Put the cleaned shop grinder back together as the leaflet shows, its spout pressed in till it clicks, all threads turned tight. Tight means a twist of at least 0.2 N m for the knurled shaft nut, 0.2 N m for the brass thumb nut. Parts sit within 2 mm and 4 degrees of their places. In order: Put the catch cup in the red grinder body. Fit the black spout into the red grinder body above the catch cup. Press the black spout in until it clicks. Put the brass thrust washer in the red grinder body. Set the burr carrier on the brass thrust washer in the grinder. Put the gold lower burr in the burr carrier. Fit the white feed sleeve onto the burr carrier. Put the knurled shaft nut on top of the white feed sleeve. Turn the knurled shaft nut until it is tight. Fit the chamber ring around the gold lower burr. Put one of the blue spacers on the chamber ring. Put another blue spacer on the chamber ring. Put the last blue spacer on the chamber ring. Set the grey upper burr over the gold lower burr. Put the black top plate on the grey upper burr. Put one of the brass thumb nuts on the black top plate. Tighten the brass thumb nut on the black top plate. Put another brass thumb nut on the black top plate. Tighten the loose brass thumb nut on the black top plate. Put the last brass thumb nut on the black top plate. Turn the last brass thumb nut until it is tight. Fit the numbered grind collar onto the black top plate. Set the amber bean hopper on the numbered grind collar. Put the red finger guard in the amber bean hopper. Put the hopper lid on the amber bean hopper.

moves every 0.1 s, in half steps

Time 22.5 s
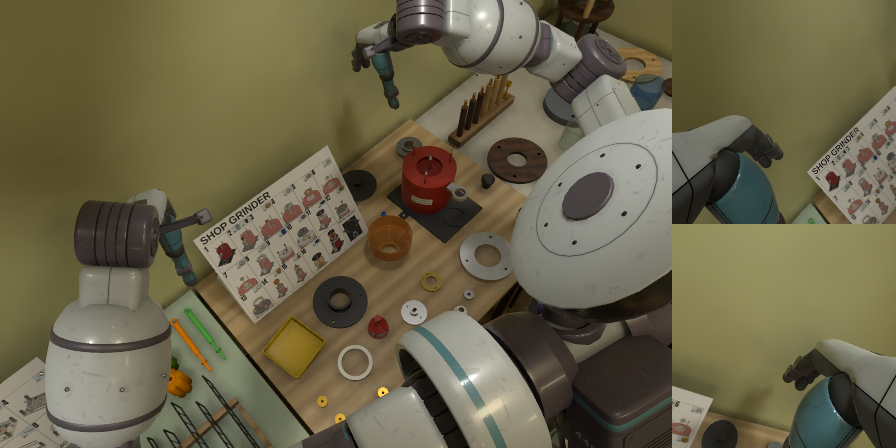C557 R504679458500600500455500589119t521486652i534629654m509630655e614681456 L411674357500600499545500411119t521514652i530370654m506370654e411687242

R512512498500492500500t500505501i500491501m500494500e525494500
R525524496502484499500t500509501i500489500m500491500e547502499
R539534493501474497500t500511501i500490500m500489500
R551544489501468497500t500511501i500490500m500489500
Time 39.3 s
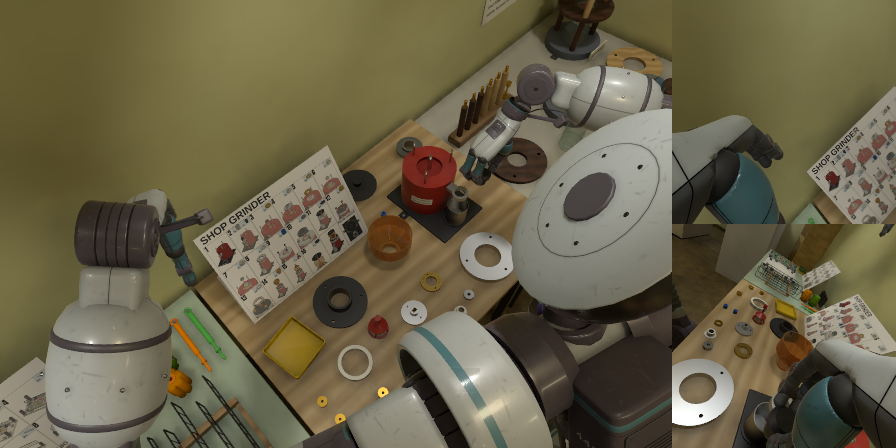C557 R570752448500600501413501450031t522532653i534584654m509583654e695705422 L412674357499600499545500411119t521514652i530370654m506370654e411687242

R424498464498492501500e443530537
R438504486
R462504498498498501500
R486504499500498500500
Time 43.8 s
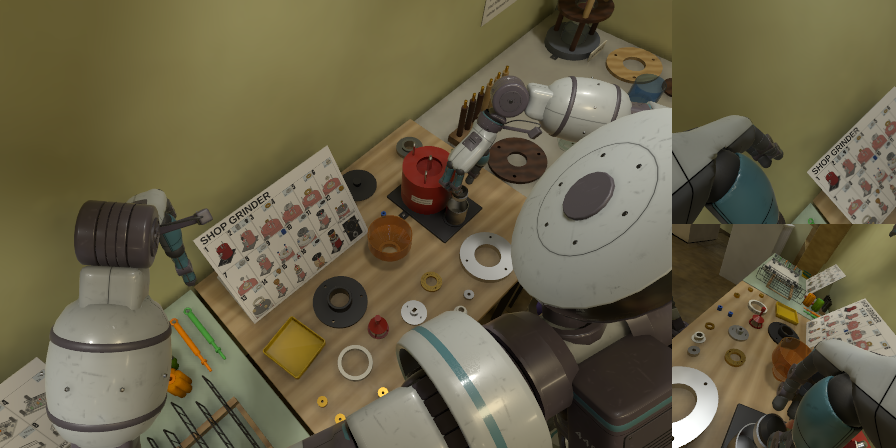C557 R559757445499600500415500447025t522535653i534579655m509580654e685713428 L411674357500600499545500411119t521514652i530370654m506370654e411687242

Rt500505500i500494500m500495500
Rt500505500i500494500m500495500
Rt500505500i500494500m500495500
R500502500t500505500i500494500m500495500
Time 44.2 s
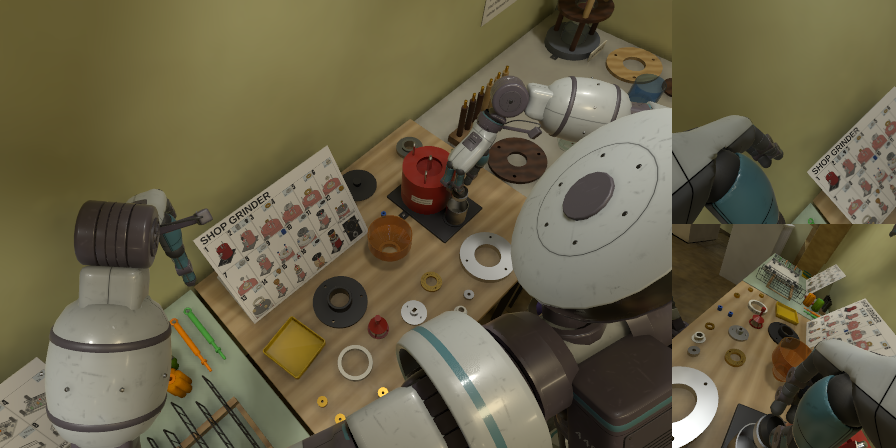C557 R559757445499600500415500447011t521541654i534571655m509573654e685713428 L411674357500600499545500411119t521514652i530370654m506370654e411687242

R500508500t500505500i500494500m500495500
R500512500t500505500i500494500m500495500
R500514500t500505500m500495500
R500514500t500505500m500495500
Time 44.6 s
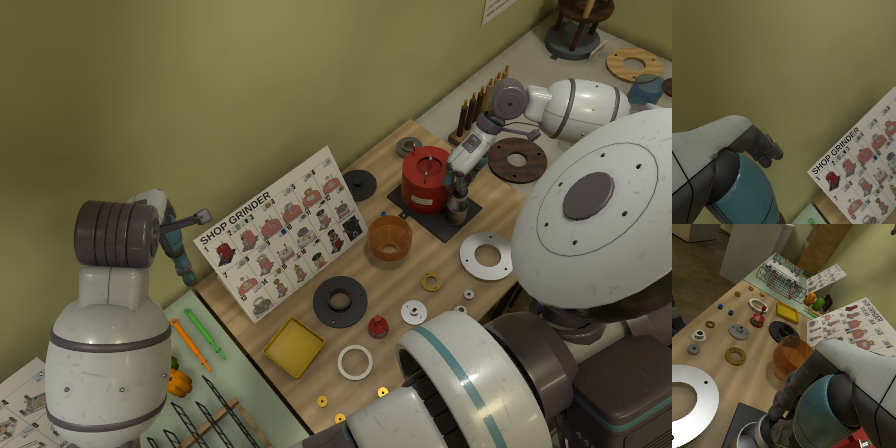C557 R558759445499600500415499447000t522546654i534565655m509568655e684714428 L411674357499600499545500411119t521514652i530370654m506370654e411687242

R501518502t500502500m500499500e503496501
R501524502t500507498i499495499m500498499e502500499
R501528502
R504532503
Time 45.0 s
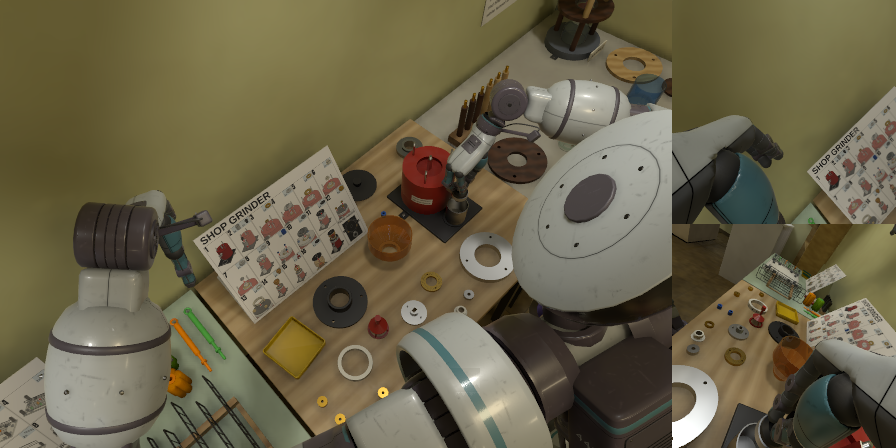C557 R558760444499600500415499447000t521547654i534563655m509565654e684713428 L411674357499600500545500411119t521514652i530370654m506370654e411687242

R504534503
R504532503
R504518503
R504502503
R502486504
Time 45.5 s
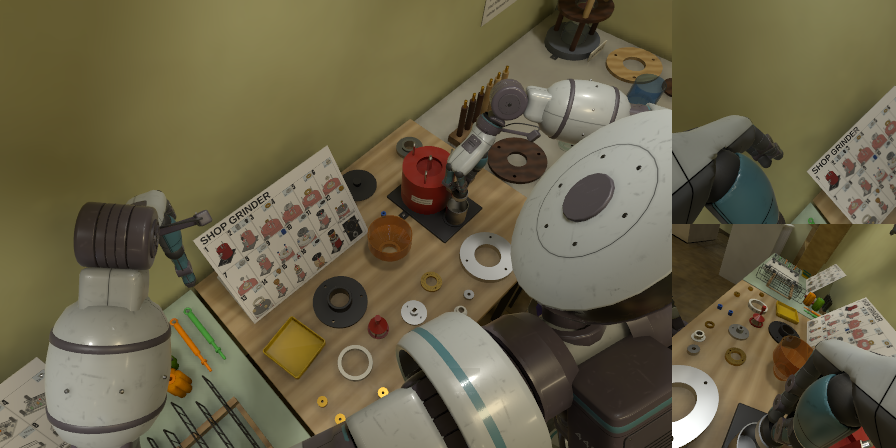C557 R558759445499600500415499447000t521548654i534563655m509565654e685713428 L411675357500600500545500411119t521514652i530370654m506370654e411687242

R500472500
R499476498t501506498i499499498m500498499
Rt501507498i499498498m500497499
R500500500t501508498
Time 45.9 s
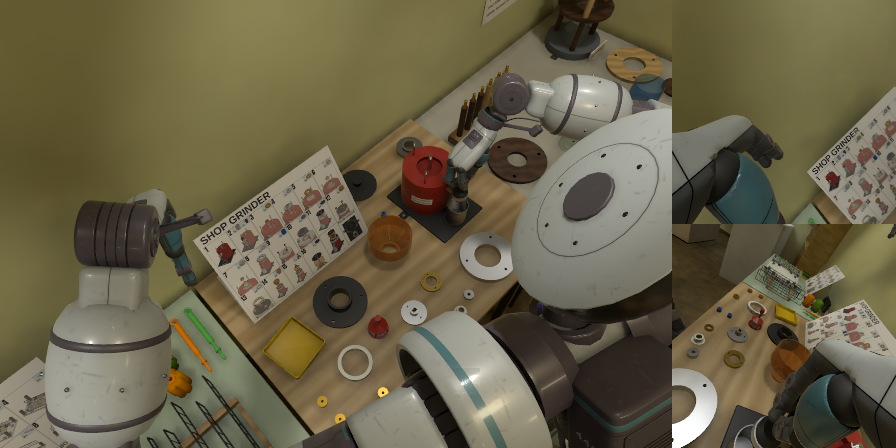C557 R559755445499600500415500447000t521551653i533563654m509564654e684712428 L411674357499600500545500411119t521514652i530370654m506370654e411687242

Rt501508498i499496499m499497499
Rt501509497
Rt501506498i499496499
Rt500501499i500499499m501500500
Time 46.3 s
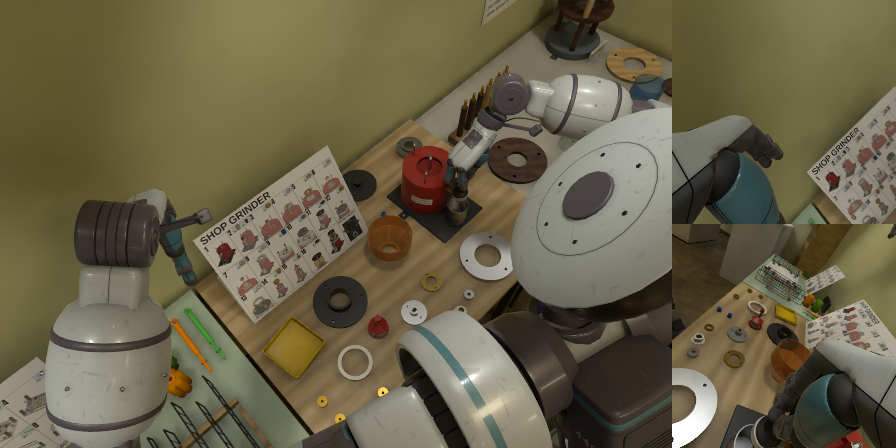C557 R559756445499600500415500447000t521552653i534563655m508564654e685712428 L411674358499600499545500411119t521514652i530370654m506370654e411687242

hold
R500500500
Rm500499500
Rt500495502i500508503m499496497
Rt500476504i499528505m497487482
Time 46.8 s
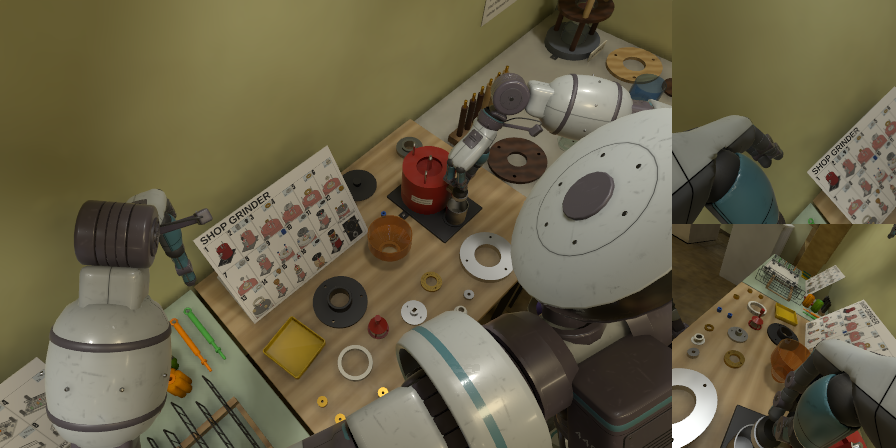C557 R559755445499600500415500447000t521550653i534565655m509564654e685712428 L411674357500600499545500411119t521514652i530370654m506370654e411687242

Rt498462504i493550503m497484461
Rt500452500i491551498m499493449
Rt502461497i493531496m501503461
Rt502472495i493519495m502505482
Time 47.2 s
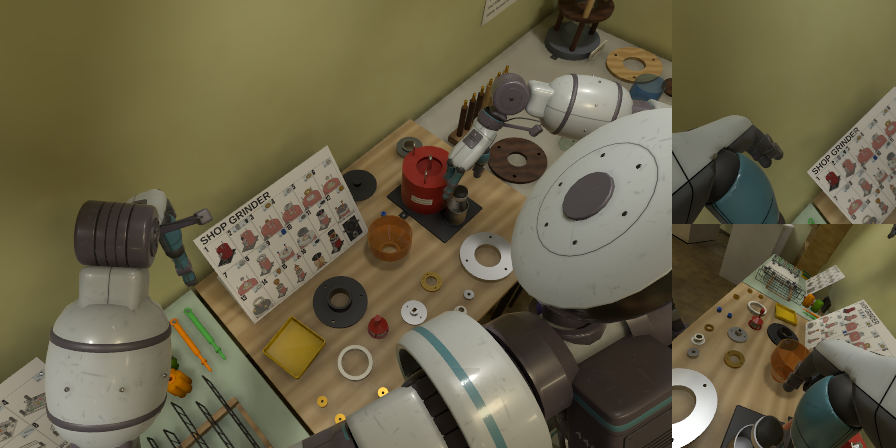C557 R559755445499600500415500447065t521501656i526621656m507551600e685712428 L411674357499600499545500411119t521514652i530370654m506370654e411687242

Rm501502495
Rt499493498m501501497
hold
R498500496t499501500i499498500
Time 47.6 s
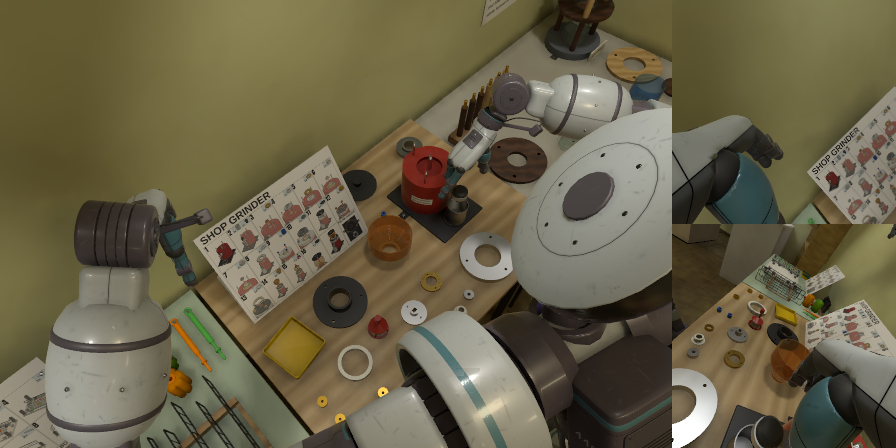C557 R559755445499600500415500447084t522487652i522628653m508554593e685712428 L411674357500600499545500411119t521514652i530370654m506370654e411687242

R494502480499496498500t500505501i500495501
R491504462497490499500t500508501i500492501
R486504444496486497500t500510501i500493500
R484506432496486497500t500511500i500494498
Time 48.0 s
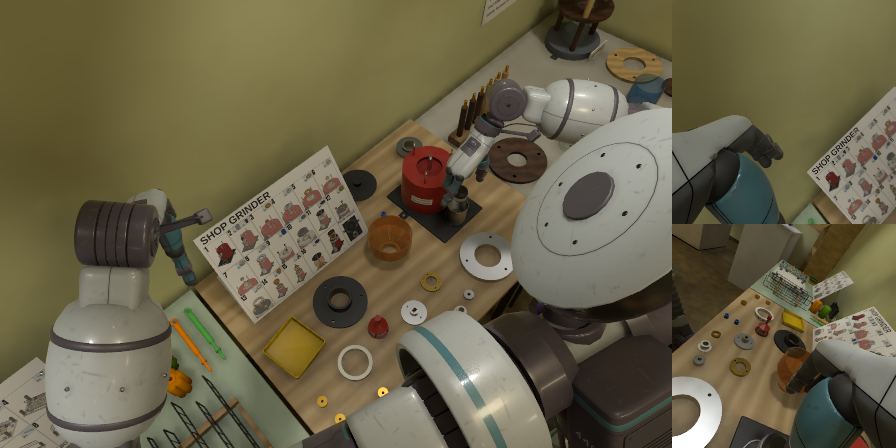C557 R557756437501600499419500442070t522495653i522616657m508554593e682714429 L411674357499600499545500411119t521514652i530370654m506370654e411687242

R482508428496484497500t500511500e479512511
R484510427495482496500t500511500i500496499e473514512
R482512428495482496500t500510499i500494500e470520512
R482516428496484497500t500510495i499491496
